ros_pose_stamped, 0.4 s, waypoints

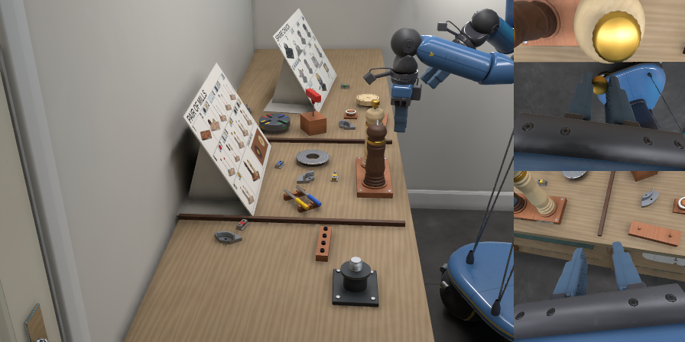R 409 -105 1004, 71 -3 -71, -5 -100 0, 36. L 586 76 958, 0 -1 -100, -53 -84 1, 21. Base. Camera 1323 1490 1614, -21 -87 -45, -97 25 -4
right_pose: {position: {x: 0.4086, y: -0.1051, z: 1.0041}, orientation: {x: 0.924, y: -0.022, z: 0.382, w: 0.008}}
right_gripper: {position: 0.0358}
left_pose: {position: {x: 0.5863, y: 0.0758, z: 0.9585}, orientation: {x: 0.960, y: -0.278, z: -0.001, w: 0.003}}
left_gripper: {position: 0.0208}
base: {forward: 0.0000, left: 0.0000, turn_left: 0.000}

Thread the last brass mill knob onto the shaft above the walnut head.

right_pose: {position: {x: 0.4084, y: -0.1051, z: 1.0042}, orientation: {x: 0.924, y: -0.022, z: 0.382, w: 0.009}}
left_pose: {position: {x: 0.6464, y: 0.1116, z: 1.0213}, orientation: {x: 0.975, y: -0.222, z: 0.001, w: 0.002}}
left_gripper: {position: 0.0110}
